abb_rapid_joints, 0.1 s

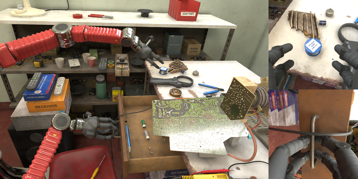R joints 53 7 -55 109 -25 -76 52, 670 33 27, 93 10 -34, 34 4 94, 0, tips 18 -6 147, 18 3 145, -18 5 145, -18 -5 145. L joints 129 33 -112 49 -98 45 -54, 925 409 197, 75 16 -64, 21 -98 0, 79, tips 18 48 147, 18 -48 147, -18 -48 146, -18 48 147. Torso joints 116. Camera 649 -573 629, 13 84 -53, 99 -12 5
T_ROB_R: MoveAbsJ [53.5,6.6,-54.9,109.2,-24.9,-76.2,51.8], vmax, fine, tool0;
T_ROB_R: g_MoveTo 0.0;
T_ROB_R: Set_thumb [18.4,-5.6,146.5];
T_ROB_R: Set_index [18.4,3.4,144.7];
T_ROB_R: Set_middle [-18.4,4.5,145.2];
T_ROB_R: Set_ring [-18.4,-4.8,145.0];
T_ROB_L: MoveAbsJ [128.8,33.5,-112.0,48.6,-98.3,44.9,-54.3], vmax, fine, tool0;
T_ROB_L: g_MoveTo 79.4;
T_ROB_L: Set_thumb [18.4,47.8,146.7];
T_ROB_L: Set_index [18.4,-47.6,146.8];
T_ROB_L: Set_middle [-18.4,-47.7,146.4];
T_ROB_L: Set_ring [-18.4,47.8,146.6];
Set_torso [116.2];

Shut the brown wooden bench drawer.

T_ROB_R: MoveAbsJ [53.4,6.6,-54.8,109.3,-24.8,-76.2,51.8], vmax, fine, tool0;
T_ROB_R: Set_thumb [18.4,20.9,129.3];
T_ROB_R: Set_index [18.4,-29.4,120.8];
T_ROB_R: Set_middle [-18.4,-28.7,121.0];
T_ROB_R: Set_ring [-18.4,28.1,121.0];
T_ROB_L: MoveAbsJ [133.1,37.3,-114.1,57.5,-96.8,50.2,-51.4], vmax, fine, tool0;
T_ROB_L: g_MoveTo 79.7;
T_ROB_L: Set_thumb [18.4,47.9,146.7];
T_ROB_L: Set_index [18.4,-48.0,146.8];
T_ROB_L: Set_middle [-18.4,-47.2,146.7];
T_ROB_L: Set_ring [-18.4,47.3,146.2];
Set_torso [117.2];
